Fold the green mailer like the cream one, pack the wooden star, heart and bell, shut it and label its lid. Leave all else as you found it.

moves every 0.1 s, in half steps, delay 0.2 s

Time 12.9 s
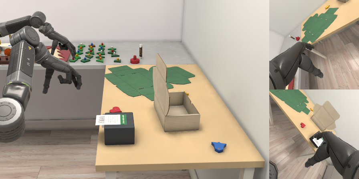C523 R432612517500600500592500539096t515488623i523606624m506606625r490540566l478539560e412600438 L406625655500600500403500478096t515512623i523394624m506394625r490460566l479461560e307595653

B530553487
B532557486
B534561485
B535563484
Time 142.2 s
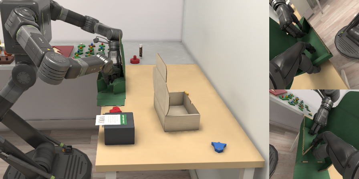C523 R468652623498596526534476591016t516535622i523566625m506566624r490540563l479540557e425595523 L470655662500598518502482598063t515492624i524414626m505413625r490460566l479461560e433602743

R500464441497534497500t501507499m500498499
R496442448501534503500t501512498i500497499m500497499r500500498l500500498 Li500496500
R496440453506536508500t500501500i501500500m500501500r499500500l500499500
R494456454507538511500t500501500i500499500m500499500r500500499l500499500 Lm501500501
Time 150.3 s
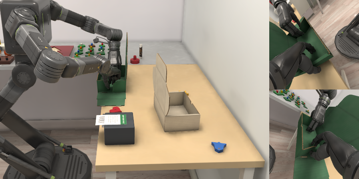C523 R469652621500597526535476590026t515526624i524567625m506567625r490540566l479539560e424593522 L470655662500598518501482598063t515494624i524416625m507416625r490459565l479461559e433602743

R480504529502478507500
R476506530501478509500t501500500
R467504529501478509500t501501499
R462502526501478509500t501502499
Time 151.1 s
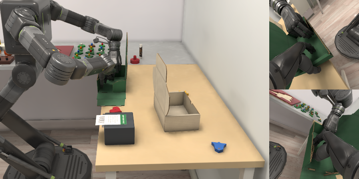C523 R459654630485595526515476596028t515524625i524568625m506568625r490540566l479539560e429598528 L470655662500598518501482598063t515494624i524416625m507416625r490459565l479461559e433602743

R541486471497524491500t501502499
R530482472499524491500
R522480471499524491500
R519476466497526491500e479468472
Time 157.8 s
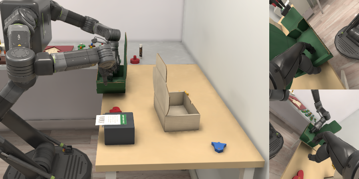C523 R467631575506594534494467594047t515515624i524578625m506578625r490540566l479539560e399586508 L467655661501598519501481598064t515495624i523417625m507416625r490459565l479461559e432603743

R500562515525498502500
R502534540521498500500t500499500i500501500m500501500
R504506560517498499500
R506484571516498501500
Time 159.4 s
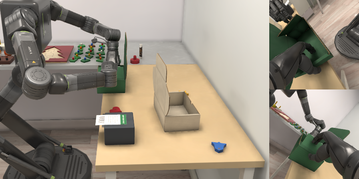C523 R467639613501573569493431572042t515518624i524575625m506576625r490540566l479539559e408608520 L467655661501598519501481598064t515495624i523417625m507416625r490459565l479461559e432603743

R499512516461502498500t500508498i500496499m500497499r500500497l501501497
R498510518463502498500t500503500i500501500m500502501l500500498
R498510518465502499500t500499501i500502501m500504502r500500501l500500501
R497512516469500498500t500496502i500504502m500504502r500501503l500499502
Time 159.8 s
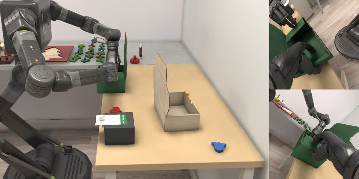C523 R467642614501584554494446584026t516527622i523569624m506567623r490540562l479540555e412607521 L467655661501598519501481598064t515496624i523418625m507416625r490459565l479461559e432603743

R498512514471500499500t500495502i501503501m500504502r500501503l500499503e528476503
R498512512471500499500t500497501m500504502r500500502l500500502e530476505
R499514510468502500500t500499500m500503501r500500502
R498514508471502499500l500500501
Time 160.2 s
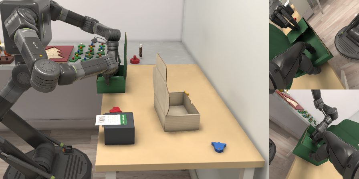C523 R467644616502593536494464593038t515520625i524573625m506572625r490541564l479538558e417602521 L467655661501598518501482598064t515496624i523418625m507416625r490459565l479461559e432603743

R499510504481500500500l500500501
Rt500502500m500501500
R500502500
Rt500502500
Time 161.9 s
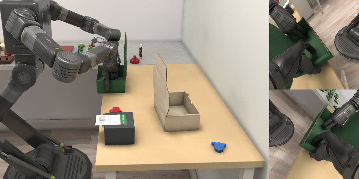C523 R467654616504598480496520598025t515526624i523566625m506567624r490541561l479540556e435597533 L467655662501598518501482598064t515496624i523417625m507416625r490459565l479461559e432603743

R499506491t501515496m500495498
R499506489t501516496i499494499m500494498r500500499l500500499
R499506489i499493499m499493498
R499506489t501516495i499492498m499492497r500501499
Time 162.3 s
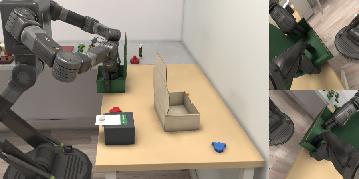C523 R467654615505598480496520598024t515528624i524566625m506567624r490541561l478541555e434597532 L467655662501598518501482598064t515495624i523417625m507416625r490459565l479461559e432603743

R499508489
Rt502517495i499490498m500490497r500500499l501500499
R501508490496500501500
R502508488491500501500t502518494i499489497m500489496r500500498
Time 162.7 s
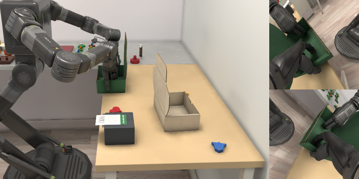C523 R467654615505598480496520598022t515530623i524566625m506568624r490542560l478541554e434597532 L467655662501598518501482598064t515495624i523417625m507416625r490459565l479461559e432603743

R500508487489500501500t502519494l500501499
R500508487489500501500t502520493i498488496m499488495
R500506487492500499500
R499506489494500500500t502520493i498489497m499488496r499501499l500500499
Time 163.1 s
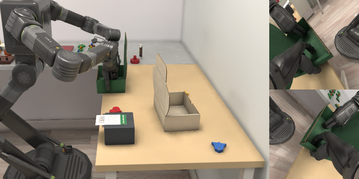C523 R467654614505597477496523597018t515532623i524565624m506566624r490542558l479541553e435596533 L467655662500598518501482598064t515495624i523417625m507416625r490459565l479461559e432603743

hold
R501504492t502522492i499487497m500486495
Rt503523491i499487496
hold
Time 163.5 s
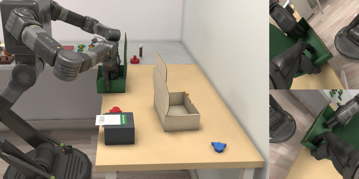C523 R467654614505597474496526597014t514534623i523563624m506563624r489544556l478541552e435596533 L467655662501598518501482598064t515495624i523417625m507416625r490459565l479461559e432603743

Rt503524490i499488496m499489495r500499500
hold
hold
hold
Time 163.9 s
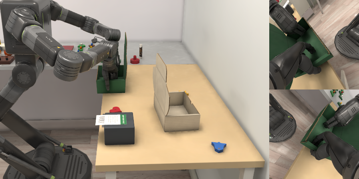C523 R467654614506596474496527596010t515535623i524559624m506560623r489544556l478541552e436596533 L467655662501598518501482598064t515495624i523417625m507416625r490459565l479461559e432603743

hold
R501494496505502504500t502516495i498494498m500494498
R501482498506502506500t500504499i500499500m500499500r500500501
R501472496513500506500t500501500i500499500
R501466496520500502500m500499499
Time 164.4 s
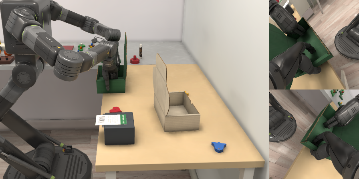C523 R467654614505596473496527596009t515535623i524559624m506559623r489544556l478541552e436596534 L467655662500598518501482598064t515495624i523417625m507416625r490459565l479461559e432603743

R499470496531500502500m500499499r500500499e469490465
R500480494537500502500
R500492494541500503500
R500500494541500503500t500502499
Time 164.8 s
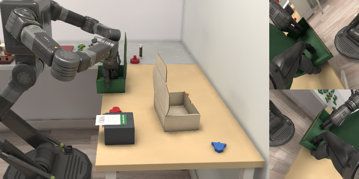C523 R467648613503599488495512599010t515534623i524559624m506559622r490544557l478541552e431594528 L467655662500598518501482598064t515495624i523417625m507416625r490459565l479461559e432603743

R500510494539500502500
R500516494534500500500t500497501i500501501m500503503r500496510l501498508
R501516498521500500500t500496502i500503502m500500503
R500508500i500503501
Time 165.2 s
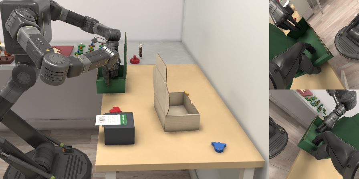C523 R467649613501599514495486599010t515534623i524558624m506559623r490543557l478541552e422598522 L467655662501598519501481598064t515495624i523417625m507416625r490459565l479461559e432603743

R500502500501498503500m500496500r500500502
R500502500m500495500
R500502500499500504500t501503500i500499500m500499500
Rt502514496i499494498m500495497r500501500l500500499
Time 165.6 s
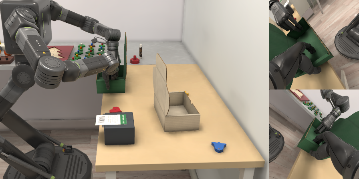C523 R467650613501598521495479598015t514530625i524562625m506558626r490540565l479539559e421599522 L467655662501598518501482598064t515495624i523417625m507416625r490459565l479461559e432603743

Rt503525491i498489496m500490494r500501498l500500497
Rt503529487i498487495m499486492r500500497
Rr500500497l501501497
Ri498488496m499486493r500500497
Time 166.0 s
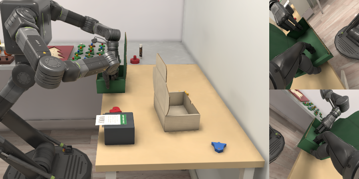C523 R467650613500598521495479598007t515535624i523558624m506557625r490541564l478539558e421599522 L467655662500598518501482598064t515495624i523417625m507416625r490459565l479461559e432603743

Ri498489496r500500497l501501498
R499502502r500501497l500500498
R499508502l500500498
R499512502t503525489r500501497l500500498
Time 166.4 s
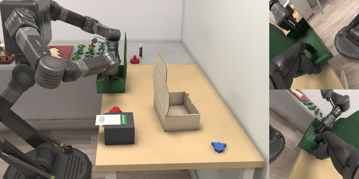C523 R467650613500598520495480598004t515537623i523556624m507556624r490541560l479540554e421599522 L467655661500598518501482598064t515495624i523417625m507416625r490459565l479461559e432603743

R499518502
R499522502
R499526502r500501498l500501499
R499530502t502517493i499493497m498492496
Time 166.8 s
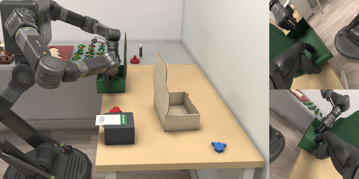C523 R467651613500598521495479598004t515537623i523556624m508556624r490542558l478540552e421599522 L467655662501598519501481598064t515495624i523417625m507416625r490459565l479461559e432603743

Rt500504499i500498500m500498500r500499500l500500501
Rt500499500i500501500m500501500r500499501l500499501
Rt500499500i500502500m501502500
Rt500499500i500502500m500502500
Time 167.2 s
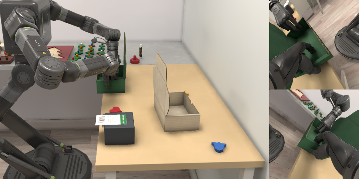C523 R467651613501598521495479598005t516536623i523557624m507556625r490543557l478541552e421600523 L467655662501598519501481598064t514495624i522417625m507416625r490459565l479461559e432603743

R498526499t500499500i500503500m500503500
Rt500498500i500503500m500504500
Rt500498500i500502500r500499502
Rt500498499
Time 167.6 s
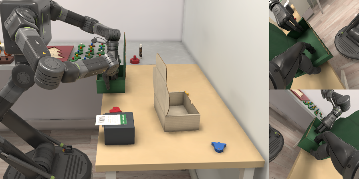C523 R467651613502598521495479598011t516533623i523559624m507559624r490543556l478540552e421600522 L467655662501598519501481598064t514495624i522417625m507416625r490459565l479461559e432603743

hold
Rt500501500r500499503
hold
Rr500499504
Rr500499504
hold
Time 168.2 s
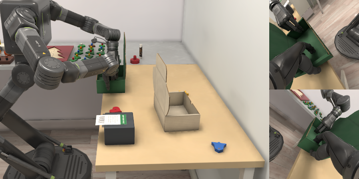C523 R467651613503598522495479598014t516532623i523561624m508562625r490542557l478540552e421600522 L467655662501598519501481598064t514495624i522417625m507416625r490459565l479461559e432603743

hold
R496516499 L497510501
R496508499 L498508499
R497506495498500508500r500500504 L502506494
R501508490498502506500 L508506488504504501500e514496483
R509508480499504504500 L516506476504506499500e522496469
R514508469499506504500r500500501 L526506466504508499500e530496459
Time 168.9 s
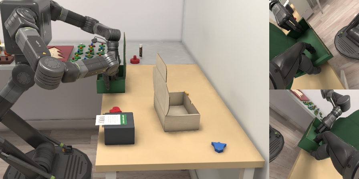C523 R467651613501598521495479598014t516532623i523561624m508562625r490542559l478540553e420599522 L468655661500598519501481598064t515496624i523418625m507416625r490459565l479461559e433603742

R520508456499508504500 L534506454504510499500
R522508450499510504500 L540506448504512501500
R526508445499510502500 L543506445504512501500
R526508445499512502500r500501500 L544506443504512499500
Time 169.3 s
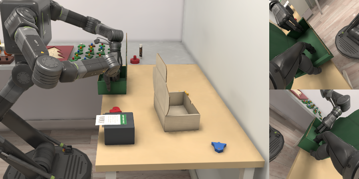C523 R469651608501598521499479598014t516532623i523561624m508562625r490542559l478540553e419598521 L472655656501598519505481598065t516497624i524418625m507416625r490459565l479461559e437602737

R526508445499512502500 L544506443504512499500
R525508447499510504500 L541506444504512499500
R524508453499508504500r500499500 L537506451504510499500
R519508460499508504500e496490494 L533506456504508499500
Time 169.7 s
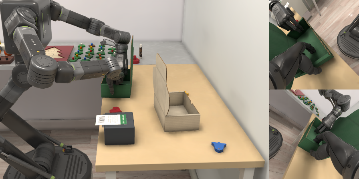C523 R474651598503598521506479598014t516532623i523561624m508562625r490543558l478540552e415596518 L480655646503598519512481597065t516497624i524418625m507416625r490459565l479461559e444602725

R516508469499506502500r500499500 L525506468504506499500
R511506478499504502500t500497500i500503500m500505500r500499502l501500502 L517506478504506499500
R506490489t499493501i500508501m500508501r500497504l501499504 L508498488
R501472496t499493501m499507501r500496506l501499503 L502484494
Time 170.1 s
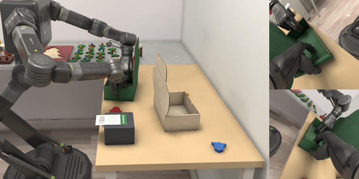C523 R478651590504598521511479597014t516532623i523561624m508562625r490542558l478540552e414594516 L487655637503598519517481597065t516497624i524418625m507416625r490459565l479461559e448601713

R498454499t500495501i500505501r500498505 L496454499
R495444503l500500502 L495420503t500498500i500497499m500499500r500501501l500500501
R492434504i500501500r500501501 L492396504i500497499
R491430503t500499500r500501501l500500502 L491392501i500498500e517448507
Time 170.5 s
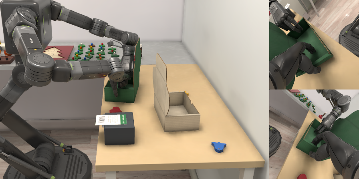C523 R479646588503598521512479597029t515525624i523569625m507570625r490538564l479539556e413592515 L488650636504598520519479596062t515493624i524417626m507416625r490459565l479461559e449597713

R494448500r500501501l500500502 L495426503t500499500
Rr500501501
Rr500501501
hold
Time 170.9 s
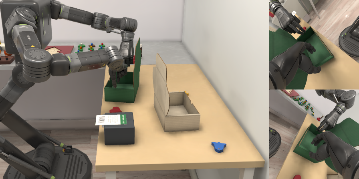C523 R478635589503598520512479597031t515524624i523569625m507570625r490540565l478539559e412588513 L487634636504598521519479596063t515492624i524415625m507415625r490460566l478461560e452590714

L497498501
hold
hold
R497498503 L495496503
hold
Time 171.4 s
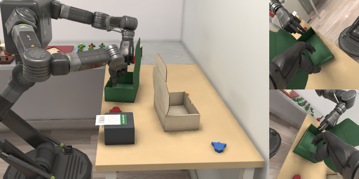C523 R478635589503598521512479597031t515524624i523569625m507570625r490540566l478539559e413588513 L487634636504598521519479596062t515492624i524415625m507415625r490460566l478461560e452590714

hold
hold
R497498489497516501500t500498500i500503500m500502500 L479502539
R497500476495530503500t500492500i500508500m500508500 L459504575
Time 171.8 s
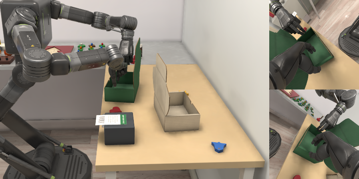C523 R478635589503598521512479597031t515524624i523569625m507570625r490540566l478539559e412588513 L486633636504598521519479596062t515492624i524415625m507415625r490460566l478461560e452590714

R498500468494540504500t500487500i500513500m500513500 L444504602
R497500470494540504500t500484500i500515500m500516500 L442502601
R498502466494542504500 L442506601
R498504466494540506500 L445506598e444498595
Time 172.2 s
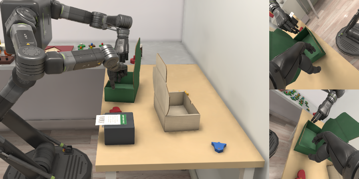C523 R478635584504598517533483593056t515511624i523583625m507583626r490540566l478539559e406584510 L478634652504598521518479596062t515492624i524415625m507415625r490460566l478461560e445593731

R500502466494540506500 L445506598
R500502468494540504500 L447504600
R500500468492540504500 L445504600
R498502468494540504500 L445504600
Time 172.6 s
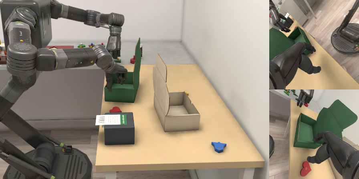C523 R478636577504599512555488583068t515505624i523588625m507588625r490540566l478539559e402581508 L469635668504598521519479596062t515492624i524415625m507415625r490460566l478461560e437592744

R500500468494540504500 L445504598
R500504466494542504500 L449506593
R500502466492540506500 L465504564
R501506465494540506500
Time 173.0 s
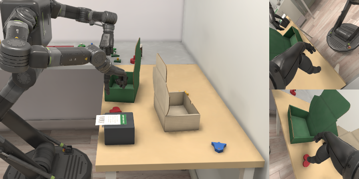C523 R478637571504600507575492566068t515505624i523588625m507589625r490540566l478539559e397577506 L458636687504598520518479596062t515492624i524415625m507415625r490460566l478461560e421590760

R501510465494540504500
R502520467494540504500
R500534473494534504500
R500544481496526505500
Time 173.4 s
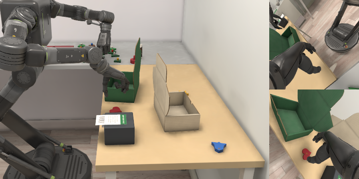C523 R478639564502600502590497544068t515505624i523588625m507589625r490540566l478539559e395576505 L455637692504598521519479596062t515492624i524415625m507415625r490460566l478461560e414589765

R499536489497514501500
hold
hold
hold
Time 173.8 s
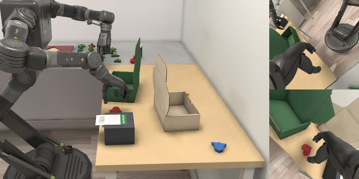C523 R478646560500600500595500530068t515505624i523588625m507589625r490540566l478539559e395578505 L455637692504598521519479596062t515492624i524415625m507415625r490460566l478461560e414589765

hold
hold
R502498501 L502500501
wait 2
L501500503
R500498500
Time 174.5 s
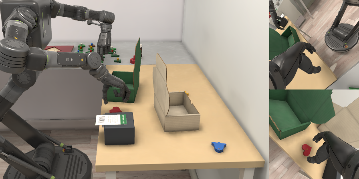C523 R478646560500600500595500531068t515505624i523588625m507589625r490540566l478539559e395578506 L456637692504598521519479596062t515492624i524415625m507415625r490460566l478461560e414589765

hold
R500504500499502502500
R499528497499504502500
R499554496499506502500
R497562495
R499550497e510512503
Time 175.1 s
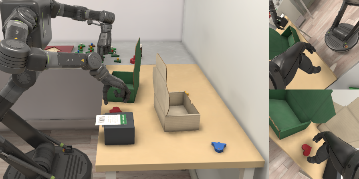C523 R478649560499600500596501529068t515505624i523588625m507589625r490540566l478539559e396580506 L456637693504598521519479596062t515492624i524415625m507415625r490460566l478461560e414589765

R500528500
hold
hold
Rt500504500i500497500m500497500
